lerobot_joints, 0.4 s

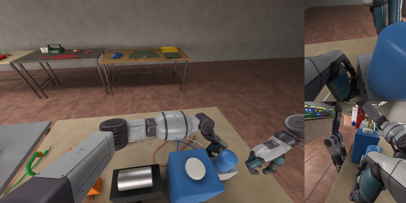R joints 86 105 -103 117 124 -76 -78, 230 -498 993, -38 5 -93, 12 99 0, 10, tips 24 36 133, 26 80 135, 9 54 93. L joints 68 -6 -91 82 80 -61 10, 346 -399 881, -46 15 -88, -10 97 22, 0, tips 22 -44 132, 27 -72 135, 9 -56 79. Torso joints 559. Base. Camera 126 -9 1548, 75 -9 -65, -11 -99 0
{"right_j1.pos": 85.6, "right_j2.pos": 104.8, "right_j3.pos": -103.5, "right_j4.pos": 116.5, "right_j5.pos": 124.5, "right_j6.pos": -75.7, "right_j7.pos": -77.9, "right_grip.pos": 9, "right_thumb_x.pos": 24.1, "right_thumb_y.pos": 36.2, "right_thumb_z.pos": 132.8, "right_index_x.pos": 26.3, "right_index_y.pos": 79.8, "right_index_z.pos": 135.0, "right_middle_x.pos": 8.9, "right_middle_y.pos": 53.8, "right_middle_z.pos": 92.8, "left_j1.pos": 67.9, "left_j2.pos": -6.2, "left_j3.pos": -91.3, "left_j4.pos": 81.9, "left_j5.pos": 80.0, "left_j6.pos": -60.6, "left_j7.pos": 10.4, "left_grip.pos": 0, "left_thumb_x.pos": 22.3, "left_thumb_y.pos": -43.6, "left_thumb_z.pos": 132.2, "left_index_x.pos": 27.0, "left_index_y.pos": -71.8, "left_index_z.pos": 134.9, "left_middle_x.pos": 8.8, "left_middle_y.pos": -55.5, "left_middle_z.pos": 79.0, "t1.pos": 558.9, "forward.pos": 0.0, "left.pos": 0.0, "turn_left.pos": 0.0}

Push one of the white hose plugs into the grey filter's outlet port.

{"right_j1.pos": 85.6, "right_j2.pos": 105.4, "right_j3.pos": -103.3, "right_j4.pos": 117.0, "right_j5.pos": 124.4, "right_j6.pos": -75.7, "right_j7.pos": -78.0, "right_grip.pos": 9, "right_thumb_x.pos": 24.2, "right_thumb_y.pos": 36.4, "right_thumb_z.pos": 132.8, "right_index_x.pos": 26.7, "right_index_y.pos": 80.5, "right_index_z.pos": 135.0, "right_middle_x.pos": 8.9, "right_middle_y.pos": 54.3, "right_middle_z.pos": 92.3, "left_j1.pos": 67.8, "left_j2.pos": -5.8, "left_j3.pos": -92.0, "left_j4.pos": 84.3, "left_j5.pos": 78.6, "left_j6.pos": -60.3, "left_j7.pos": 12.5, "left_grip.pos": 0, "left_thumb_x.pos": 27.7, "left_thumb_y.pos": -65.5, "left_thumb_z.pos": 119.4, "left_index_x.pos": 32.0, "left_index_y.pos": -48.7, "left_index_z.pos": 121.0, "left_middle_x.pos": 8.8, "left_middle_y.pos": -55.5, "left_middle_z.pos": 78.9, "t1.pos": 558.5, "forward.pos": 0.3, "left.pos": -0.2, "turn_left.pos": 0.0}
